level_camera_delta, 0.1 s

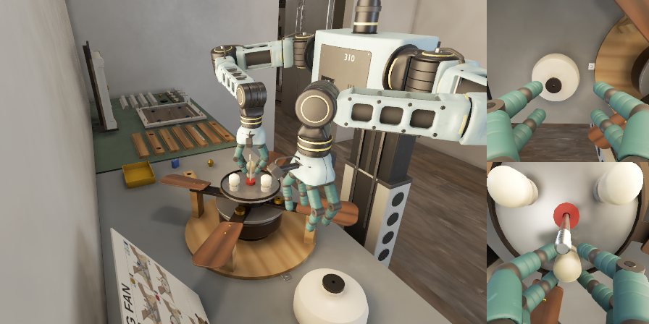R 20 446 840, 0 100 0, -100 0 9, 19, tips 18 -18 131, 19 18 131, -19 18 131, -19 -18 131. L 123 371 507, 0 100 0, -42 0 91, 55, tips 19 36 131, 19 -35 131, -19 -35 131, -19 36 130. Base. Camera 631, 0 46 89, 100 1 0

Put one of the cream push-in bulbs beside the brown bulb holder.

R500500500500500500494t500505500i500495500m500495500r500505500 L500500500500500500499t500500500i500500500m500500500r500500500 B500500500
